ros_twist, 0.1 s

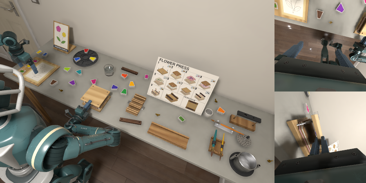R 441 -72 68, 100 1 1, -1 -1 100, 8. L 372 284 289, 0 0 -100, 0 -100 0, 110. Base. Camera -42 -612 1046, 58 24 -78, 43 -90 4

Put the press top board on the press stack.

right_twist: {linear: {x: 0.001, y: 0.001, z: -0.016}, angular: {x: -0.02, y: 0.13, z: -0.02}}
right_gripper: {position: 0.000}
left_twist: {linear: {x: 0.000, y: 0.000, z: 0.000}, angular: {x: 0.00, y: 0.00, z: 0.00}}
left_gripper: {position: 0.110}
cmd_vel: {linear: {x: 0.000, y: 0.000}, angular: {z: 0.00}}
